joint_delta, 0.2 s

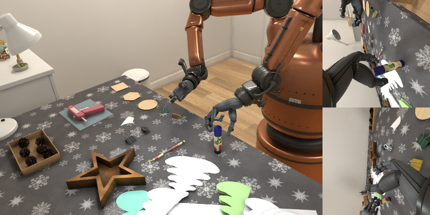R joints 47 69 26 102 117 53 -59, 588 -181 136, 56 70 45, 75 -19 -64, 40, tips 12 13 105, 20 66 105, 6 65 106, -8 34 56. L joints -14 58 -12 99 -25 -25 -53, 612 44 86, 60 24 -77, -36 93 0, 48, tips 12 -9 104, 20 -69 105, 5 -70 105, -9 -34 53. Torso joints 98. Camera 1171 568 642, -47 -71 -51, -80 60 -10

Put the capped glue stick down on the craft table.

R500500500500500500500501t500500500i500500500m500500500r500500500 L500500500500500500500501t500500500i500500500m500500500r500500502
